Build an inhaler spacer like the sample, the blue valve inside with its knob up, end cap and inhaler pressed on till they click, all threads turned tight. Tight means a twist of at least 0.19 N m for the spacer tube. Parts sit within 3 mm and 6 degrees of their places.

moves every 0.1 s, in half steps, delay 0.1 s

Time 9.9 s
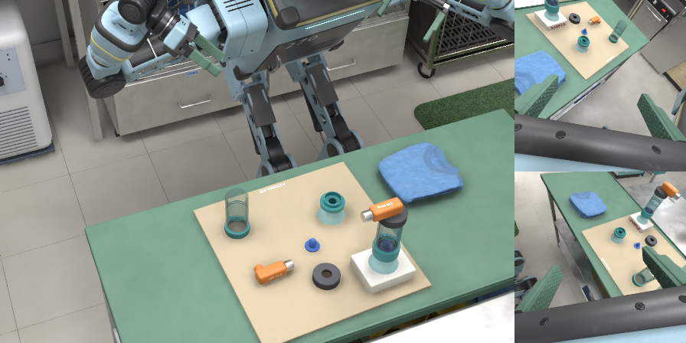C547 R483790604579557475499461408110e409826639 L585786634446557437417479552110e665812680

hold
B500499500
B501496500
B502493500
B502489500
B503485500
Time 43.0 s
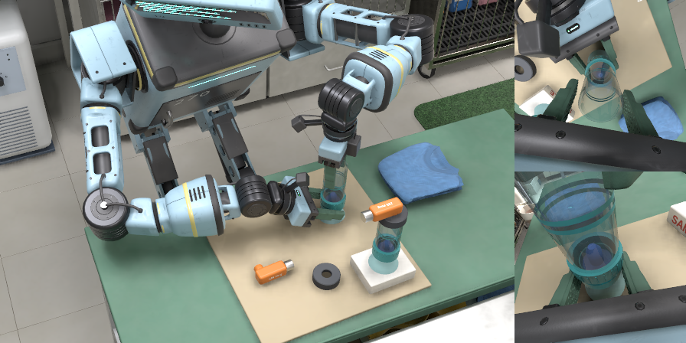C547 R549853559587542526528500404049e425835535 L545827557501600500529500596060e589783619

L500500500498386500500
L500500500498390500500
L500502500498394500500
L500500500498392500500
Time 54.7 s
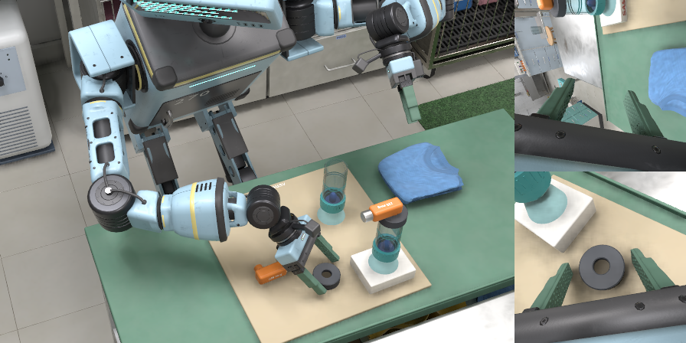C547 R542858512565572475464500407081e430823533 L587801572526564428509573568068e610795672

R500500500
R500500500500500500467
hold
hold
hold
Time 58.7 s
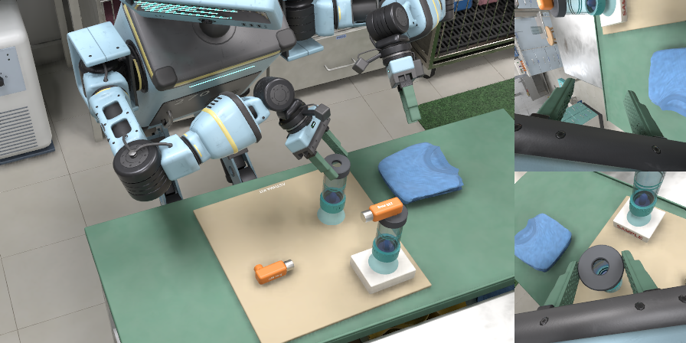C547 R547820557565572475463501407058e446801535 L587801572526564428509573568068e610795672

hold
hold
R500512500
R500520500
R500524500
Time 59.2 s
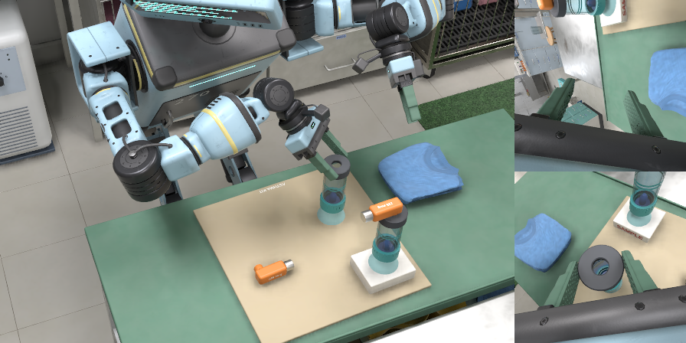C547 R547821557566571475463500407058e446802535 L586801572526564428509573568068e610795672

R500530500
hold
hold
R500520500
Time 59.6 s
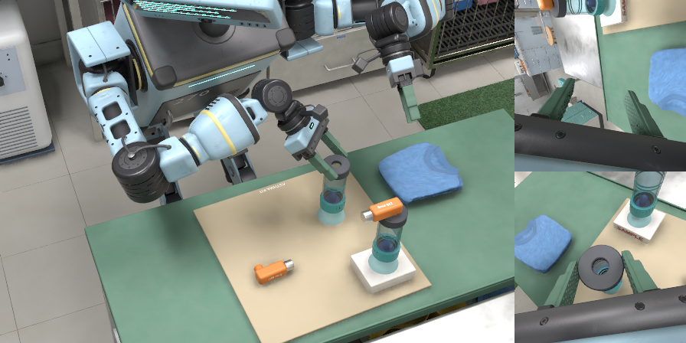C547 R547821557567569474464500407058e445803535 L586801572526564428509573568068e610795672

R500510500
R500508500
hold
hold
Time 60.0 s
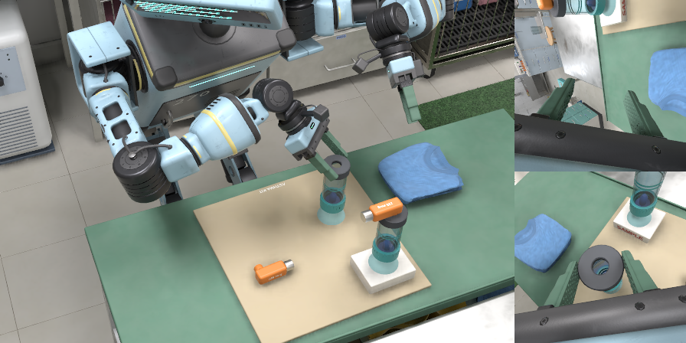C547 R547821557566571474464500407058e446802535 L586801572526564428509573568068e610795672

R500504500502500502518
R500502500
hold
R498496500502500502500
R489482504e494478499
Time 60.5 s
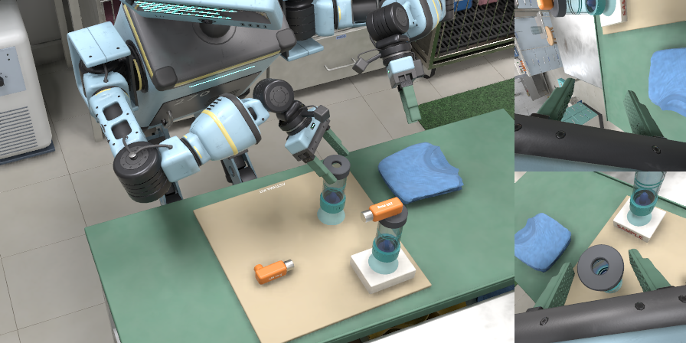C547 R547821557565571475464500407076e446802535 L587801572526564428509573568068e610795672

R482464509500498502500e490468498
R481448521493490507500
R485442532486480514528
R498454538478466523500
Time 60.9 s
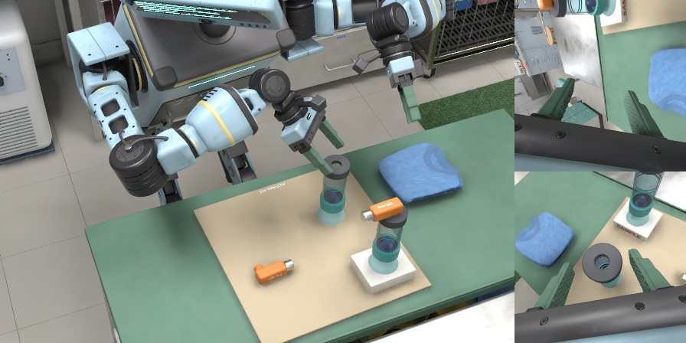C547 R543813560564573476469496405076e446793536 L586801572526564428509573568068e610795672

R507474531471454532500
R496504501468446536500
R477530466470442538500
R461548437470436538500
